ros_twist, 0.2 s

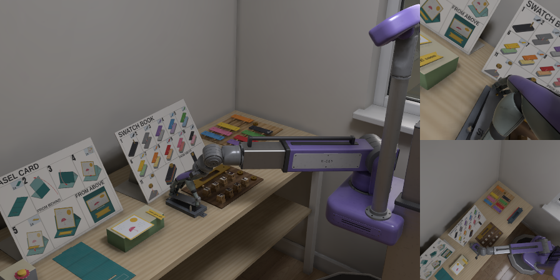R 592 469 42, -4 15 -99, 100 -4 -5, 93, tips 15 -18 118, 21 109 115, 4 113 119, -13 113 116, -28 102 98. Base. Camera -493 1775 1135, 53 -72 -45, -81 -59 0

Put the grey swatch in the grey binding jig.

twist: {linear: {x: -0.004, y: -0.003, z: -0.029}, angular: {x: -0.01, y: -0.06, z: 0.00}}
gripper: {position: 0.093}
thumb: {thumb_x: 0.000, thumb_y: 0.000, thumb_z: 0.000}
index: {index_x: 0.000, index_y: 0.000, index_z: 0.000}
middle: {middle_x: 0.000, middle_y: 0.000, middle_z: 0.000}
ring: {ring_x: 0.000, ring_y: 0.000, ring_z: 0.000}
little: {little_x: 0.000, little_y: 0.000, little_z: 0.000}
cmd_vel: {linear: {x: 0.000, y: 0.000}, angular: {z: 0.00}}
